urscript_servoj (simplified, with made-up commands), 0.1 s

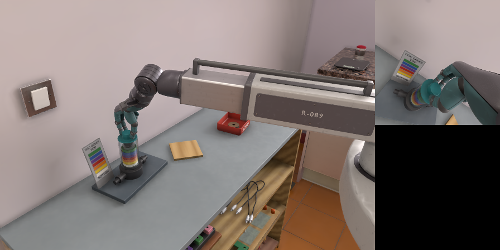R joints 1 92 141 -16 -59 27, 776 -42 1034, -1 0 -100, 91 -41 -1, 25, tips 15 27 122, 24 68 123, 6 66 123, -8 29 65, -17 31 56. Torso joints 713. Base. Camera 327 713 1535, 27 -83 -48, -95 -31 -1
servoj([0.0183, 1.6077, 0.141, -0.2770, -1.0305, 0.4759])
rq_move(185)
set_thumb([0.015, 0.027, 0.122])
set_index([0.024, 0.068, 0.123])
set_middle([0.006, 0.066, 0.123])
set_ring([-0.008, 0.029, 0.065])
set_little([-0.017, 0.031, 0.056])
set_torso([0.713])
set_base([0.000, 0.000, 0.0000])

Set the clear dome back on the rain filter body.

servoj([-0.0533, 1.6052, 0.164, -0.5349, -1.2343, 1.0022])
rq_move(226)
set_thumb([0.018, 0.044, 0.116])
set_index([0.022, 0.058, 0.121])
set_middle([0.006, 0.057, 0.119])
set_ring([-0.008, 0.029, 0.064])
set_little([-0.017, 0.031, 0.057])
